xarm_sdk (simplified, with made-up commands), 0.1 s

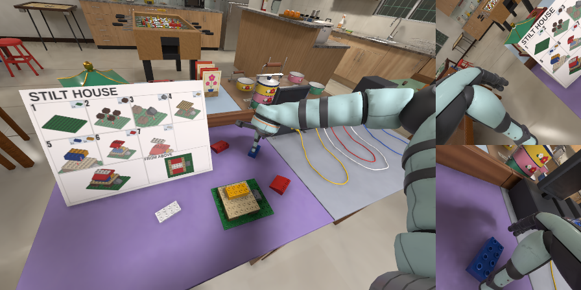R 583 -376 832, 0 0 -100, 65 -76 0, 81, tips 13 -10 103, 17 88 105, 3 90 105. L 395 337 1154, 0 0 -100, -100 0 0, 81, tips 13 10 103, 18 -89 104, 3 -90 105. Base. Head -21 29. Camera 223 -32 1244, 65 -31 -69, -34 -93 10
right.set_servo_cartesian([582.8, -375.7, 832.1, 179.9, 0.3, 40.7])
right.set_gripper_position(850)
right.move_thumb(12.6, -10.4, 103.2)
right.move_index(17.4, 87.9, 104.6)
right.move_middle(3.0, 89.9, 105.4)
left.set_servo_cartesian([395.5, 336.7, 1154.1, -180.0, 0.0, -90.1])
left.set_gripper_position(850)
left.move_thumb(12.7, 10.4, 103.3)
left.move_index(17.8, -89.1, 104.2)
left.move_middle(3.5, -89.6, 105.2)
base.move(0.0, 0.0, 0.0)
head.move(-21.0, 28.9)

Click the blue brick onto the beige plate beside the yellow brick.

right.set_servo_cartesian([582.9, -373.4, 818.7, 180.1, -0.1, 40.7])
right.set_gripper_position(764)
right.move_thumb(12.6, 0.1, 104.2)
right.move_index(17.4, 81.4, 105.6)
right.move_middle(3.0, 83.4, 105.4)
left.set_servo_cartesian([395.5, 336.6, 1154.1, -180.0, 0.0, -90.1])
head.move(-20.8, 29.0)
